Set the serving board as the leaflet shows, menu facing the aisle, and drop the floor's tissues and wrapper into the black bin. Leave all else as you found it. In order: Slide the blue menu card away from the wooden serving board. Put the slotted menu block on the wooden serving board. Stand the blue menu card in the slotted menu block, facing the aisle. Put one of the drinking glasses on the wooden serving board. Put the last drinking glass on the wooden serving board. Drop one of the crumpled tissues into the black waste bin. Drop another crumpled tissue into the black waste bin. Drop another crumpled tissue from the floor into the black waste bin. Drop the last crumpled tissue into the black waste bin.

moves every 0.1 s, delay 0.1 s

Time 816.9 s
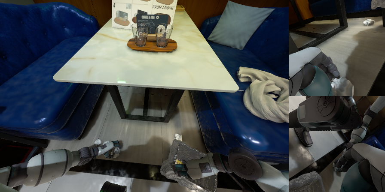C553 R553661255484596521403489477094t521500653i530615654m506615654e656576173 L438740282531594489440510421060t522483653i530403655m506401654e346604230

L500505499
Lt498502500
R500500502t500502500i500497500m500498500 Lt498499500i500502500m500502500
R500501511501498498500t500506500i500494500m500494500 L500504499t498496500i500505500m500505500
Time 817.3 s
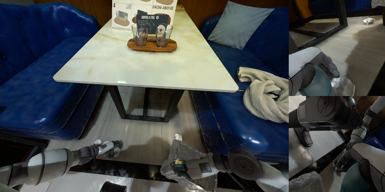C553 R553661255484596521403489477094t521500653i530615654m506615654e656576173 L438741282530595488440509421061t523482653i530401655m506401654e346604230

R500503523502496496500t500509500i500491500m500491500 L500503499
R499507536503494493500t500511500i500489500m500490500 L500504499t499496500i500505500m500505500
R500511546503494492500t500511500i500494500m500490500 Lt499496500i500506500m500505500
R501515552501494491500t500504500i500494500m500495500 Li500506500m500505500
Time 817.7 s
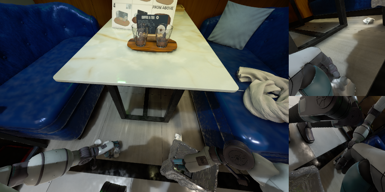C553 R553663265489597523405496470073t522511653i530604654m506605654e651589182 L437741282530595488440509421053t523481653i530407655m506407654e346604230

R503519554499495491500t500503500i500496500m500496500 Lt499495500i500506500m500505500
R504524552497497491500t499500500i500498500m500500501 Li500506500m500505500
R505529550496498492500t500506500i500496500m500498500 Li500506500m500505500
R506533548493500493500t500501500i500499500m500499500 Lt499494500i500506500m500505500
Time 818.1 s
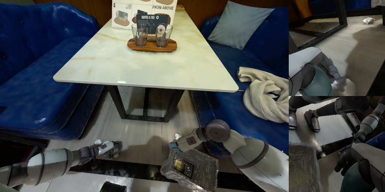C553 R555672287499598521407506465065t521515653i530600654m506600655e641606201 L437741282530595488440509421047t523480653i530415655m506412654e346604230

R507536546491501493500t500503500i500497500m500498500 Li500506500m500505500
R507538543490502493500t500499500i500501500m499500500e473519549 Lt499493500i500506500m500505500
R509540541490502494500m500501500e473515548 Lt499492500i500506500m500506500
R515543535489500495500m500501500 Li500506500
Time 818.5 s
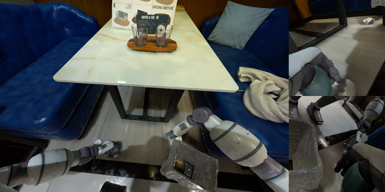C553 R559687305507599508407509464061t521517653i530598654m505599655e629614222 L438741282530595488440509421042t523481654i530422655m506415655e346604229

R521545526488497497500 Lt499490499i500506499m500506499
R529544511488493499500 Lt498490499i500507499m500507499
R534544497489489502500 Lt498491499i500506500
R534545489490488503500 Lt499491499m500506499
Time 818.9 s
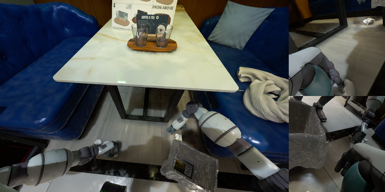C553 R570707313509599489411503455062t521516653i530599654m506600655e620618235 L438740282530595489440510421029t522475654i530431654m506420655e346604229

R530547487491490503500 Lt499492500i500505500m500506500
R520550491494493502500 Lt499493500i500506500
R510552495497496500500 Lt499493500i500506500m500505500
R503548497 Lt499493500i500505499m500506500
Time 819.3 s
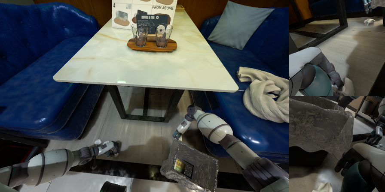C553 R579725309506598480416494446062t521516653i530599654m506600655e609622244 L438740283531595490440511421018t522467654i530436655m506423655e346604229

R501539498 Lt500493500
R500529499 Lt500493500m500506500
R499522500 Lt500493500m500507500
R500512500 L498501496t500493500m500507499
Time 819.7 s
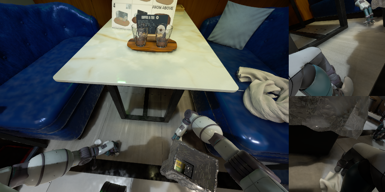C553 R579739308507598480416495446062t521516653i530599654m506600655e599625249 L438740283531594490440512421007t521459654i530439654m506425655e346604229

L498497496t500493500m500507499
L499487497t500492500m500508499
L500477500t500492499m500506499
L500470501t500496499m500506500
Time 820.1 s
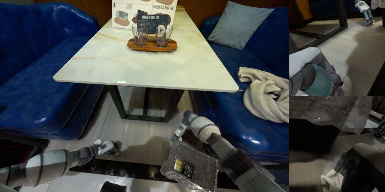C553 R579741308508598481416496445062t521517653i530599654m506600654e599625249 L438735282531595489440510421000t521454655i530436655m506434655e343601227

Rm500499500 L500470500m500505500
L500474500t500490497i500506498m500500499
L501482500t501483495i499510496m500501498
L501491500t502477492i499515494m500503497
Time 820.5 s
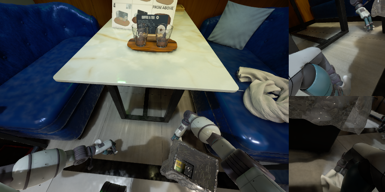C553 R579741308508598481416496445062t521517653i530599654m506600654e599625249 L438725282531595489440510421000t521454654i530436655m506437654e339595224

L500497500t502477492
hold
hold
Rt500502500i500498500m500498500 L509497500500501499500
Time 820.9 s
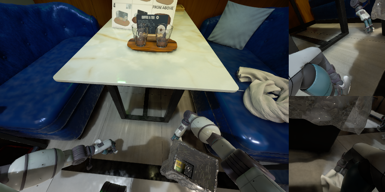C553 R579741308508598481416496445062t521517653i530599654m506599654e599625249 L438724282531594489440510421000t521451654i531435656m506438653e339594224

Rt500505500i500495500m500495500 L520494501500503497500
L533489502501505496500
Ri500495500m500495500 L540485502501507496500
R500502499t500505500i500496500m500495500 L546481500501508495500
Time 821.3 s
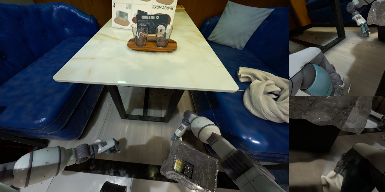C553 R580741308508598481416496445056t521519653i530594654m506596655e599625249 L450720282534593488435514425000t521451654i531435656m506438653e341596229

Ri500496500m500495500 L547479500501508495500
Rt500505500i500496500m500495500 L548476499500508495500
Rt500505500i500496500m500495500 L547474499500508495500
Rt500505500i500496500m500495500 L545472498500507496500
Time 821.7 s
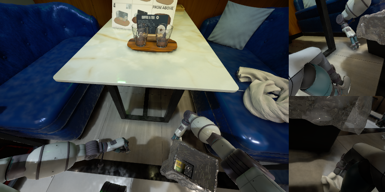C553 R579741308508598481416496445050t522521654i530589654m506593655e599625249 L470710282539591485428519433000t521451654i531435656m506438653e344600239

Rt500505500i500496500m500494500 L545470497500507496500
Rt500506499i500496500 L544468496499507496500
Rt500505499i500496500m500494499 L542467496499507497500
Rt500505500i500496500m500494499 L541466495499507498500
